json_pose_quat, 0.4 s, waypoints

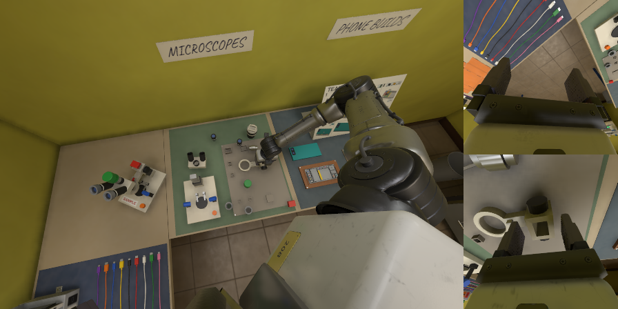R 253 -370 821, 0 0 -100, -67 -74 0, 64. L 325 375 1142, 0 0 -100, 0 -100 0, 94. Base. Head -50 69. Camera 196 -43 1645, 23 -28 -93, -77 -64 0
{"right": {"position": [0.253, -0.370, 0.821], "rotation": [0.001, 0.934, -0.359, -0.001], "gripper": 0.064}, "left": {"position": [0.325, 0.375, 1.142], "rotation": [0.000, 1.000, 0.000, 0.000], "gripper": 0.094}, "base": [0.000, 0.000, 0.000], "head": [-0.873, 1.200]}

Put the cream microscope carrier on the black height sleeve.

{"right": {"position": [0.253, -0.370, 0.803], "rotation": [0.000, 0.933, -0.360, -0.003]}, "left": {"position": [0.324, 0.374, 1.143]}, "head": [-0.871, 1.199]}
